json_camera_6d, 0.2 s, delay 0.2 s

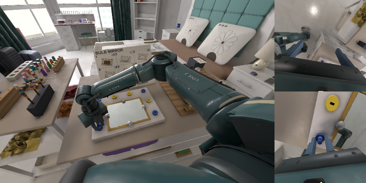R -192 170 519, -2 75 66, 68 -48 56, 28. L -413 161 183, 0 74 67, -50 -58 64, 110. Base. Head -26 42. Camera 1328, 0 -74 -67
{"right": {"position": [-0.192, 0.170, 0.519], "rotation": [-0.737, -0.460, 0.495, 0.675, -0.477, 0.563], "gripper": 0.028}, "left": {"position": [-0.413, 0.161, 0.183], "rotation": [-0.864, 0.340, -0.371, -0.503, -0.583, 0.638], "gripper": 0.110}, "base": [0.000, 0.000, 0.000], "head": [-0.456, 0.733]}

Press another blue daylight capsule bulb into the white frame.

{"right": {"position": [-0.158, 0.137, 0.500], "rotation": [-0.714, -0.478, 0.510, 0.699, -0.459, 0.548], "gripper": 0.028}, "left": {"position": [-0.413, 0.162, 0.183], "rotation": [-0.864, 0.341, -0.370, -0.503, -0.584, 0.637], "gripper": 0.110}, "base": [0.000, 0.000, 0.000], "head": [-0.455, 0.733]}
